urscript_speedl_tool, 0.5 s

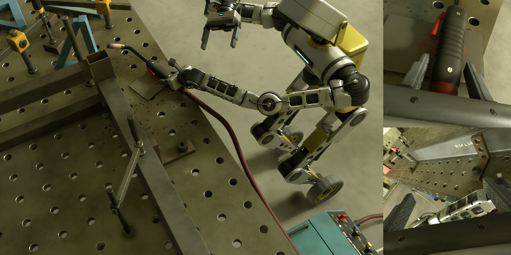R 28 1062 1113, -24 34 -91, -85 38 37, 110. L -180 1324 1209, -59 57 56, 71 4 71, 57. Camera 1354, -5 81 58, 100 6 0

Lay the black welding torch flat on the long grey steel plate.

speedl(in_tool([0.000, 0.000, 0.000, 0.00, 0.00, 0.00]), a=5) # right
rq_move(0) # right
speedl(in_tool([0.013, -0.001, -0.022, 0.00, 0.00, 0.00]), a=5) # left
rq_move(123) # left
